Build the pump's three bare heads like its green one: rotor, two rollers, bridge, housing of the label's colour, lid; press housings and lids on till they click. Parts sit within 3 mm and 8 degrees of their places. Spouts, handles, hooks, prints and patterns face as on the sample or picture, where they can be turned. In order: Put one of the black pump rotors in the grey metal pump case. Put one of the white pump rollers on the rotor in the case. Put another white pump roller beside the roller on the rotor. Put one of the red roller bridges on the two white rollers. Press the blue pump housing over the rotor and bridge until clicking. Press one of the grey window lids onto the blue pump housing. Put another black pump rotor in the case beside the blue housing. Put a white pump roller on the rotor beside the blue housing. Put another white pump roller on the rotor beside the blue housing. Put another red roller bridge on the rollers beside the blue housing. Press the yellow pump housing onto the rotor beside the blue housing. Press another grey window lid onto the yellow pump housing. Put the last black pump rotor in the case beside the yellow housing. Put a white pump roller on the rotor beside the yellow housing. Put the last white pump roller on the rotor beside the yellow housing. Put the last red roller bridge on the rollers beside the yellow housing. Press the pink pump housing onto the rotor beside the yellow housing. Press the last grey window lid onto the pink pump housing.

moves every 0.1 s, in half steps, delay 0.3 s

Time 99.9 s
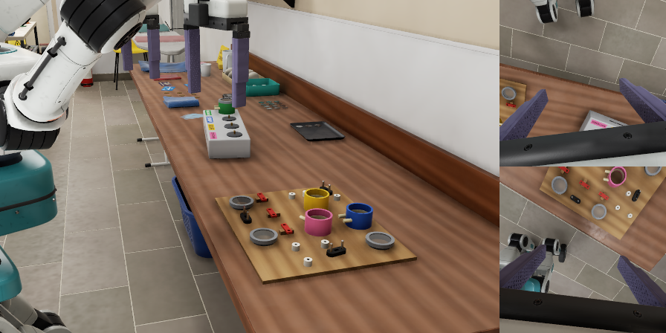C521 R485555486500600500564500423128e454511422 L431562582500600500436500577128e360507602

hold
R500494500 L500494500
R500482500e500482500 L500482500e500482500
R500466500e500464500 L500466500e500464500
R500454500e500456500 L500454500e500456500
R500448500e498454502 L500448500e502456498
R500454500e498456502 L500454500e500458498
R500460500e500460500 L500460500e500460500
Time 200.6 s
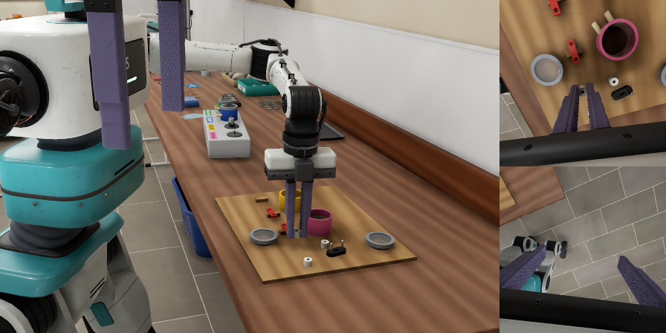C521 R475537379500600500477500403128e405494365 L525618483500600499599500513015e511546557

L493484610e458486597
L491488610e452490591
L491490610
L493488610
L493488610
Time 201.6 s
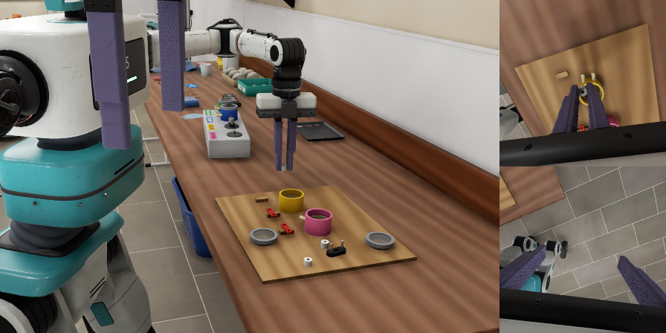C521 R475536379500600500477500403128e405494365 L521607542500600499599500513015e480542606

L479488609
L475488607
L473488607
L469488605e418504518
L465488605e420506512
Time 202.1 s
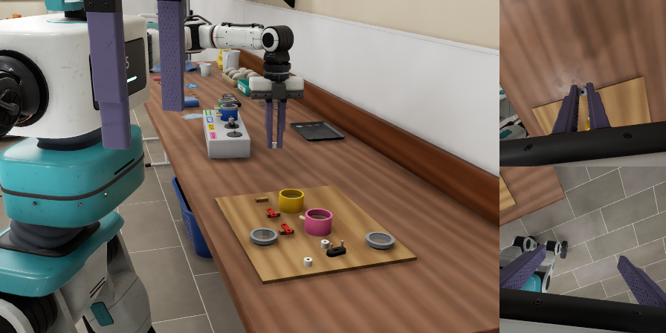C521 R475537379500600500477500403128e405494365 L515604572500600499599500513015e455541618

L463488603e426508506
Re500502500 L461488601e432508502
L459488601e436504498
L459488603e446504495
L459488603
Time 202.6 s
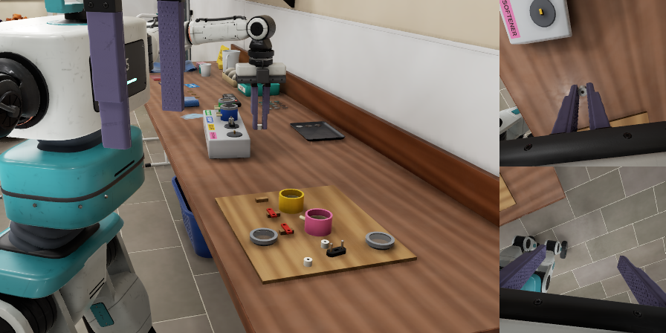C521 R475536379500600500477500403128e405494365 L506600602500600499599500513015e433543621

L459488601
L459488601
L459490601
L462496595e490500498
L468506583e494508498
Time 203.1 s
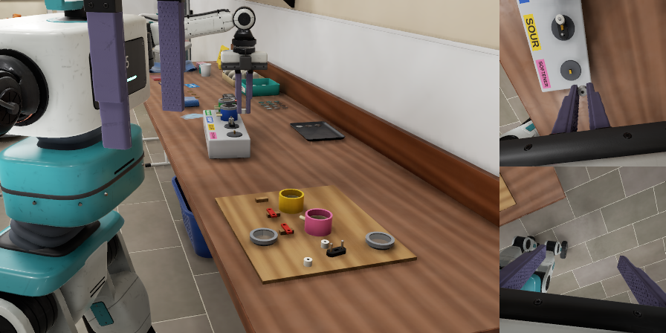C521 R475537379500600500477500403128e405494365 L494597630500600499599500513015e421543619

L479516553e492502498
L493524520e494500498
L500516504
L502506500
hold
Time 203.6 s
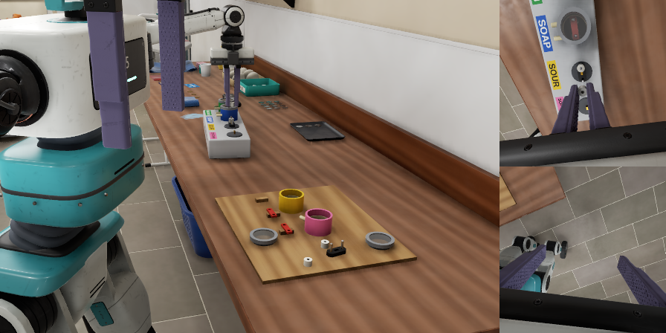C521 R475536379500600500477500403128e405494365 L487599648500600499599500513015e419544619

hold
L500510498
L500522498
L502530500
L502534500
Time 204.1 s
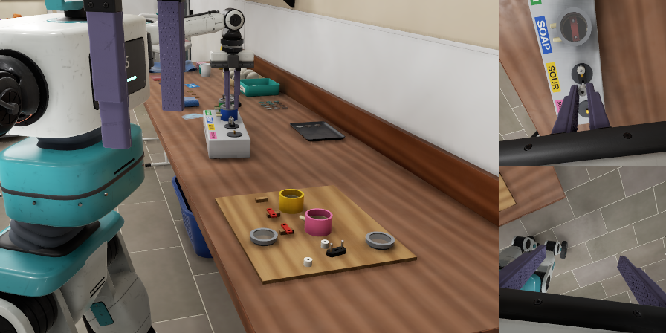C521 R475537379500600500477500403128e405494365 L487601648500600500599500513015e419544619

L502530500
L500522500
L500518500
L500516500
L500516500
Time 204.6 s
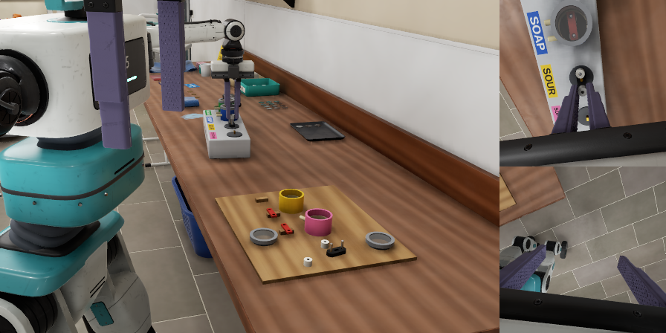C521 R475537379500600500477500403128e405494365 L487609648500600500599500513015e418544619

L500514500
hold
L500502500
hold
hold
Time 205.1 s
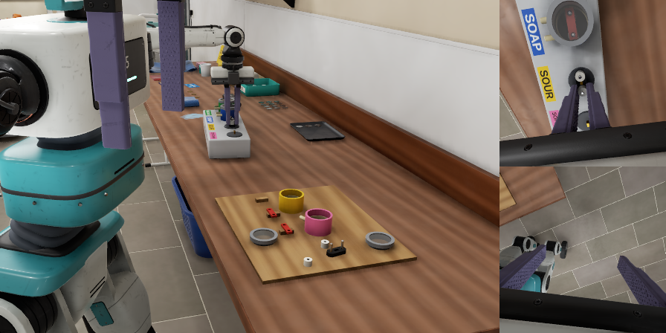C521 R475537379500600500477500403128e405494365 L487613648500600500599500513015e418545619

hold
hold
L498502500
hold
hold
hold
L500502500500500500510
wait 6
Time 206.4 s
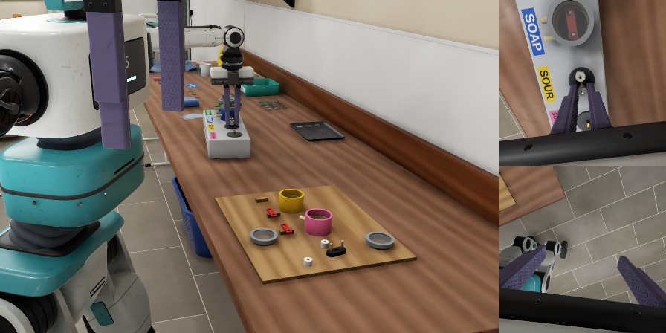C521 R475537379500600500477500403128e405494365 L487613648500600500599500513025e418545619

hold
L500486500
L500468498
L506448486e506500502
L513436468
L528452439
L540476413500498500500
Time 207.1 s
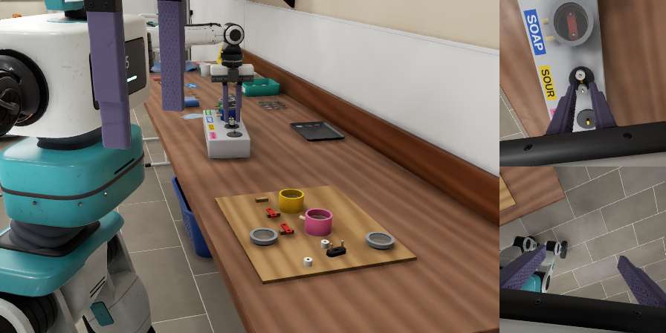C521 R475537379500600500477500403128e405494365 L488606647500600500599500513025e418544619

L544492401498496500500
L543498399498496502500
L545502399498496502500e542500507
L545506399498496500500e546502505
L545508399500496500500e550500505
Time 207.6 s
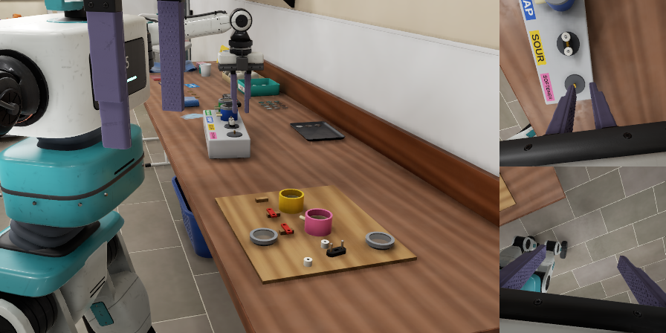C521 R475537379500600500477500403128e405494365 L496599627500600500599500515025e423543620

L543510399500496500500e562498500
L535512397498496500500
L527514395498494498500
L519514393
L513514392498496500500
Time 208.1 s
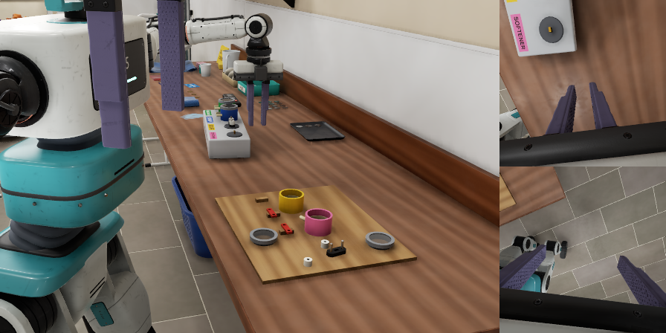C521 R475536379500600500477500403128e405494365 L508601598500600501598500519025e439543620

L509514392498496500500
L507514390498496500500
L505514390498494500500
L503514392
Re502500500 L503514392500496500500e589496458
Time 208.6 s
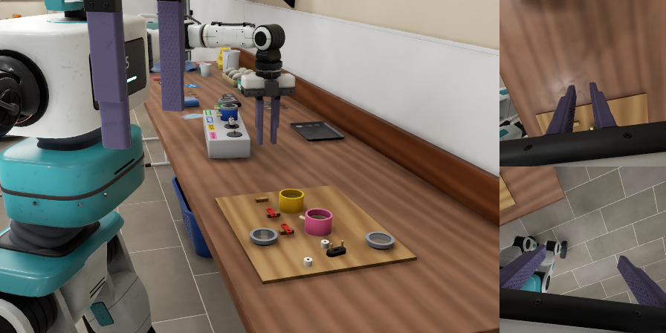C521 R475537379500600500477500403128e405494365 L512605568500600500597500523025e459541617

L505512390500494500500
L505512390
L503516392498496500500
L502522402
L502526416
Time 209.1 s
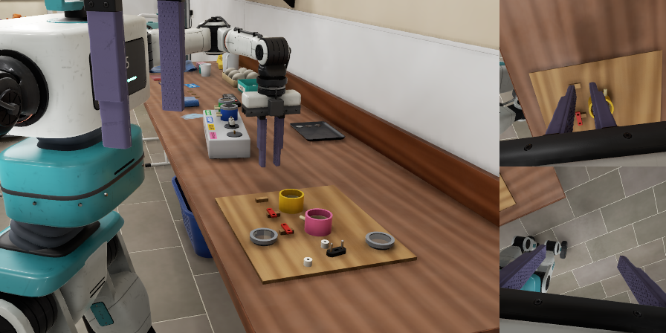C521 R475536379500600500477500403128e405494365 L513609537500600501596500527025e484541603

L501530450e533506459
L502528482
L502516496
hold
hold
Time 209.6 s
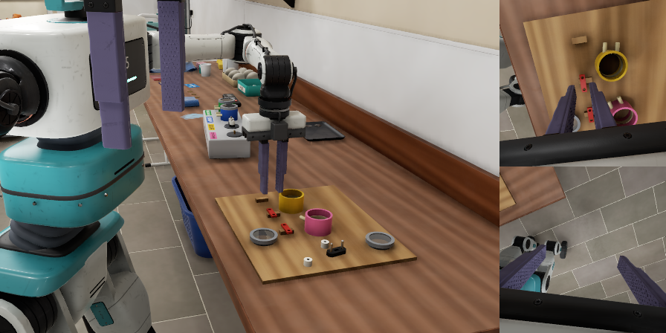C521 R475537378500600500477500403128e405494365 L514616516500600501596500529025e497544589

hold
hold
hold
L500510500
L500522500
L500536502
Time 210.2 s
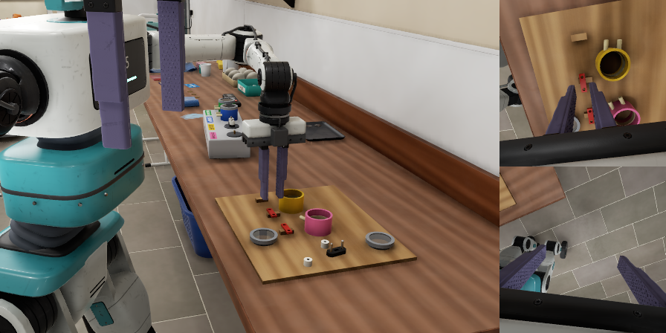C521 R475537379500600500477500403128e405494365 L514617516500600500596500529025e497544589

L500542502
L502534500
L500522500
L500510500
hold
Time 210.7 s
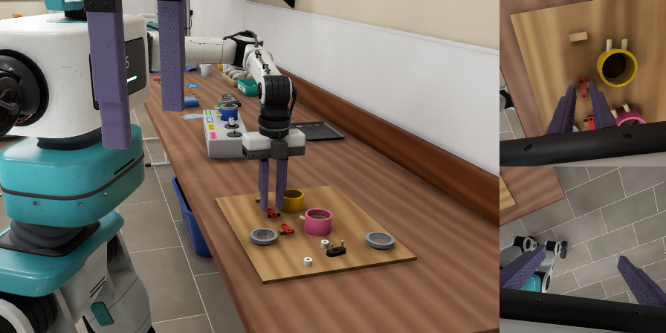C521 R475537379500600500477500403128e405494365 L514626516500600500596500529025e497548589

L500500500
L500500500500500500483
hold
hold
hold
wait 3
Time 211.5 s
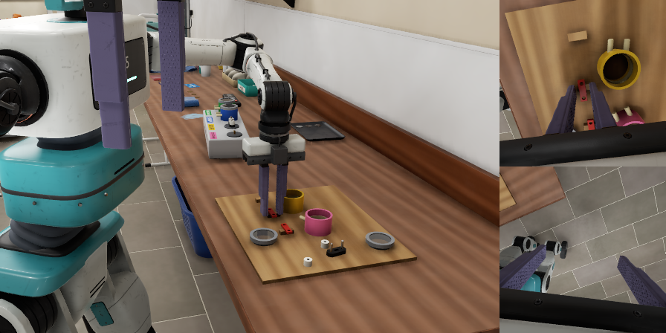C521 R475537379500600500477500403128e405494365 L514627516500600500596500529013e497549589

L500500500500500500495
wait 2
L500488500
L500472502
L498450512
L499436530
L497444560
L498462588500502500500
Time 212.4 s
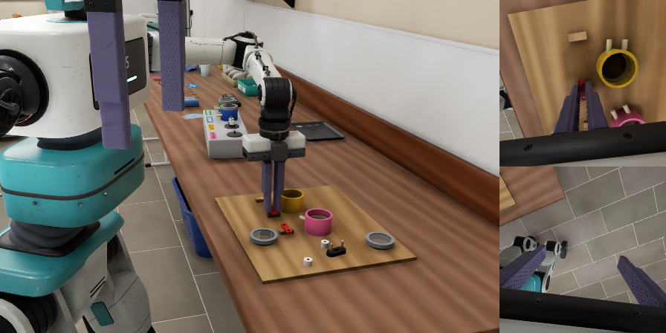C521 R475537379500600500477500403128e405494365 L514621517500600500596500529011e496546590

L497476602
L497482604500504500500
L497484602502504502500
L497484602502504502500
L497484604502504500500
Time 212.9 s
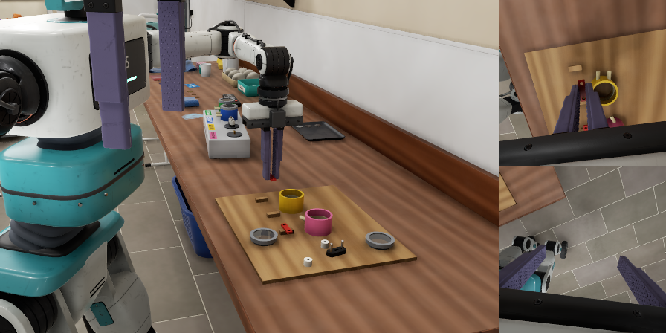C521 R475536379500600500477500403128e405494365 L514611538501600499596500527011e478542608

L497486604
L497484604502504500500
L495484604
L493484602500504500500e434504516
Re500502500 L489484602500504500500e438510510
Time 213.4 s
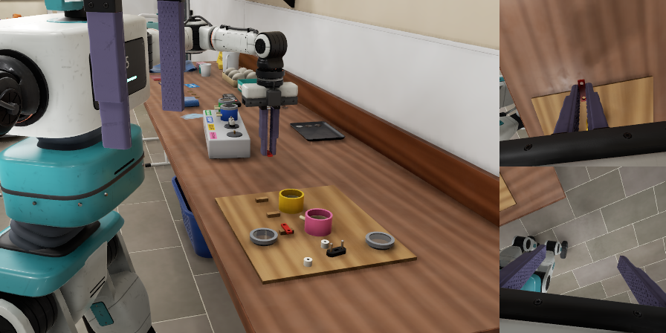C521 R475536379500600500477500403128e405494365 L513606567500600499597500524011e455541618

L482482600502504500500
L476482601502504500500
L468484599502504500500
L462486597502504500500
L460488595502504500500e452506497
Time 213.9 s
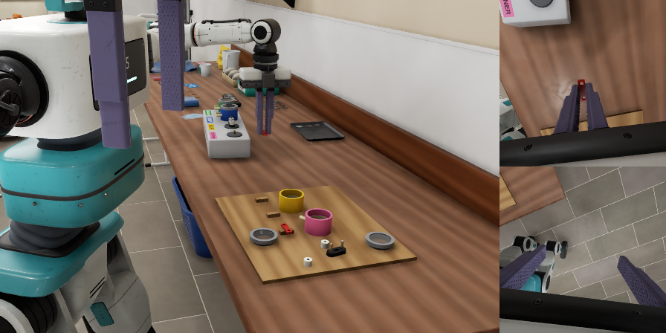C521 R475536379500600500477500403128e405494365 L509602595500600499598500520011e437543621

L460488595502504500500e456512495
L460490595502504500500
L458492595502504502500
L456492595
L460494595502502500500
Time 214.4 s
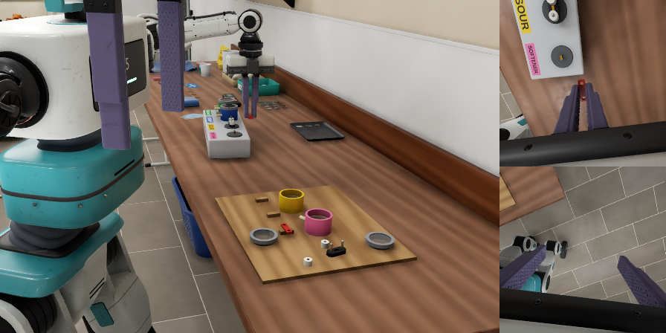C521 R475536379500600500477500403128e405494365 L498598625501600499599499516011e424544620

L462502587
L468512575502502500500
L481520544e500508500
L494524516
L500516502
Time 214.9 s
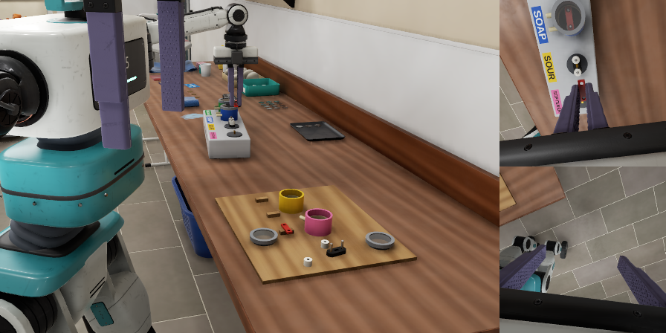C521 R475537379500600500477500403128e405494365 L488597648500600499599500514011e420543619

L500504500500500500500
hold
hold
hold
hold
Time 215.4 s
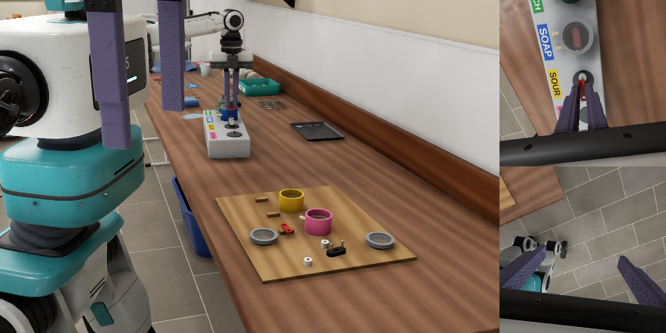C521 R475536379500600500477500403128e405494365 L486601652500600500599500514011e420544619

L502500498
hold
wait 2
L500508500
L500520500
L500530500
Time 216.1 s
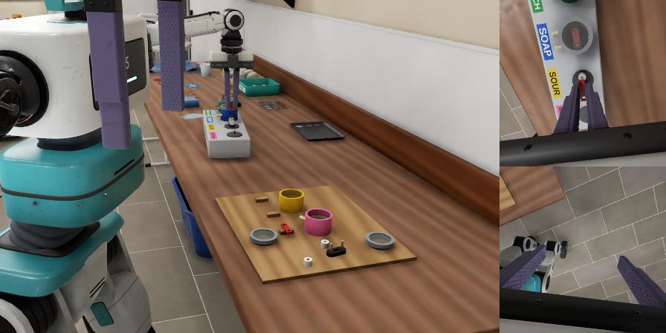C521 R475537379500600500477500403128e405494365 L487601651500600500599500514011e420544619

L502534500
L502528500
L500522500
L500518500
L500516500
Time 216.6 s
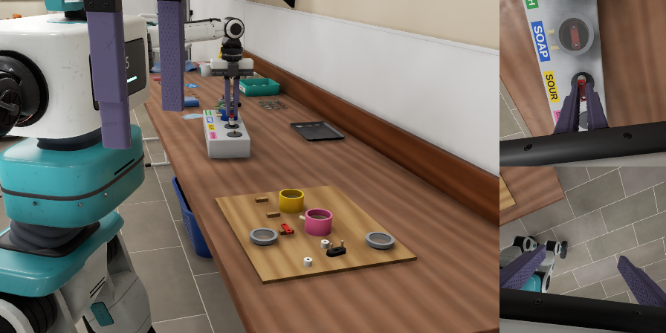C521 R475536379500600500477500403128e405494365 L487608651500600500599500514011e419545619

hold
hold
L500504500
L500500500
L500498500
hold
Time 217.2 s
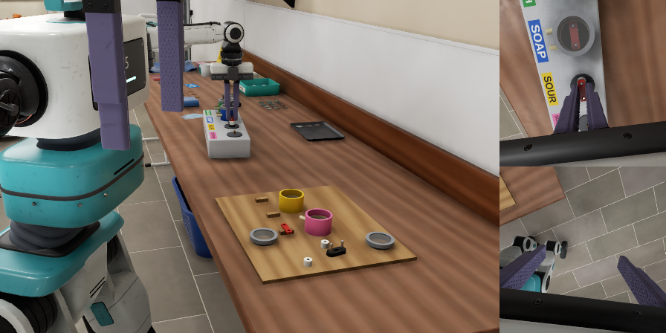C521 R475537378500600500477500403128e405494365 L487610651500600500599500514011e419545619

hold
L500498500500500500510
L500498500500500500509
hold
hold
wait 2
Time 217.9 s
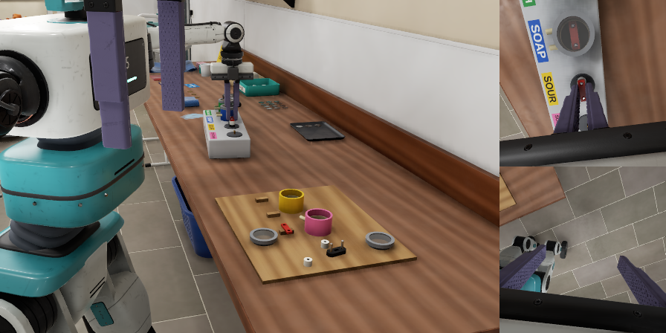C521 R475536379500600500477500403128e405494365 L487610651500600500599500514021e419545619

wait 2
L500488500
L502474496500500500540
L506458482500500500540
L511450462500502500540
L520464435500506500540e502504500
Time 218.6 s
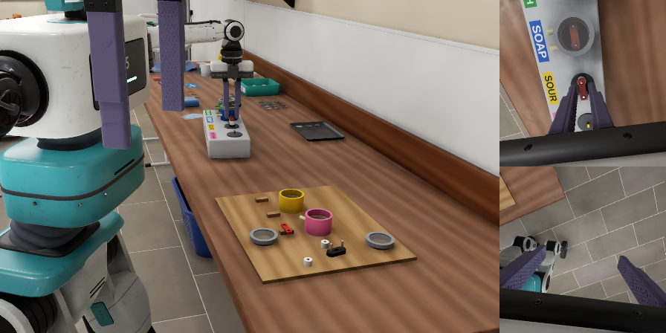C521 R475536379500600500477500403128e405494365 L487607651500600500599500514020e419544619

L530484413500510500524
L534496403500516500500
L532500399498520500500
L532502399498520500500
L532502401498520500500e530500505
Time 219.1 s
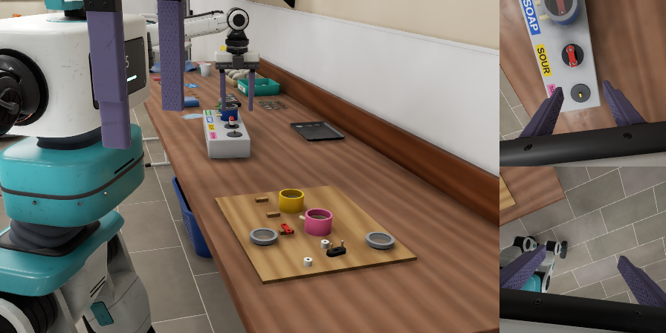C521 R475537379500600500477500403128e405494364 L493599632500600501600500506070e420544619

L532504401498522500500e540504505
L534506401498522500500
L534506401498520500500
L532508401498520500500
L532510401498522500500
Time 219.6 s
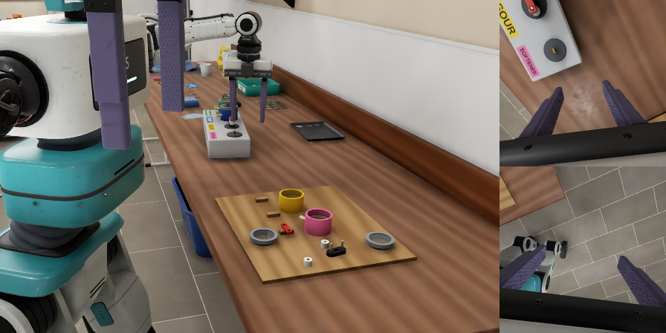C521 R475537379500600500477500403128e405494365 L502600604500600501599500486070e429544620

L532510401498522500500
L532510403498520500500
L532510403500520500500
L532512401500522500500
L532512401498522500500
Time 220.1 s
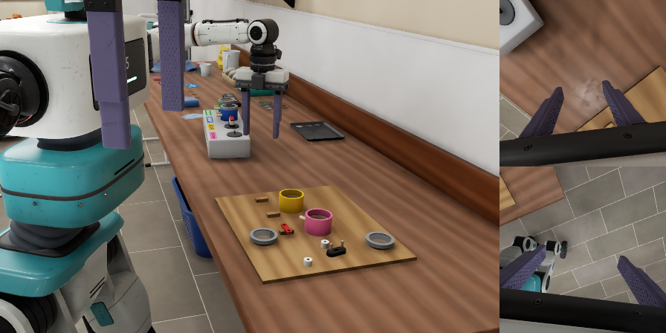C521 R475536379500600500477500403128e405494365 L510602577500600500594500466070e449542619

L532510403498520500500e589494464
Re498496498 L534510403498520498500e589492456
L532512401498518498500e585494446
L532512403500516498500
L528518413500512500500
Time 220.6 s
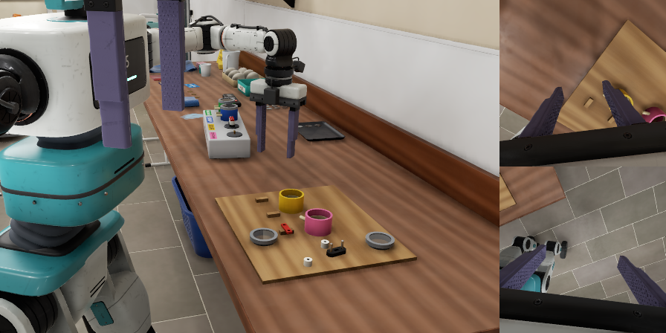C521 R475536379500600500477500403128e405493364 L519606549500600500585501448070e475541610

L522526429498506500500
L515528458
L506526484
L500516498
L500504502
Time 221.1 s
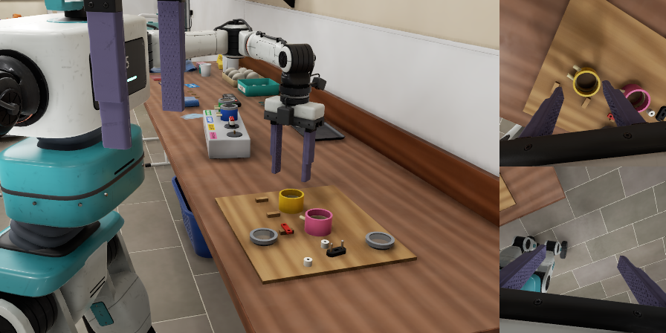C521 R475537379500600500477500403128e405494365 L526612528499600500580501440070e492542595

hold
hold
L500510500
L500522500
L500534500
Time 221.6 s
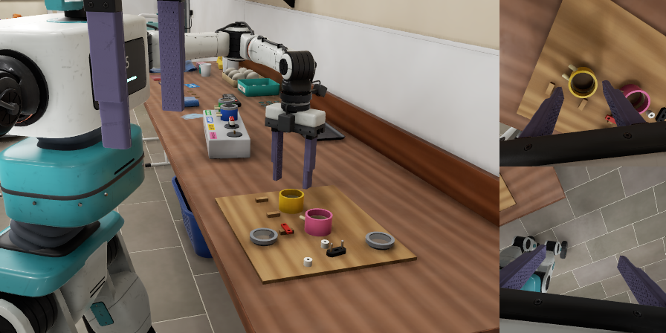C521 R475537379500600500477500403128e405494365 L526613528500600500580500440070e492543595

L502540500
L500534500
L502522500
L500510500
hold
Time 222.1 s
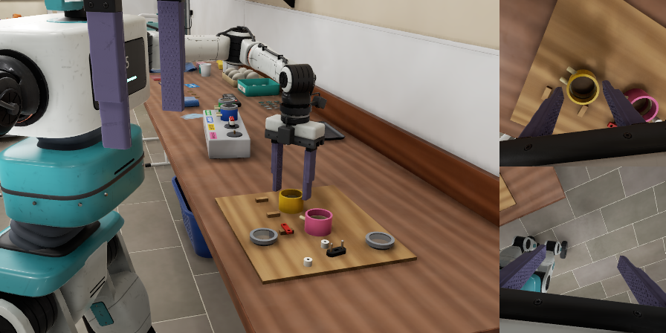C521 R475537379500600500477500403128e405494365 L526622528500600500580500440070e492546595

hold
L500500500500502500460
L500500500500502500460
L500500500500500500460
L500500500500500500460
L500500500500500500490
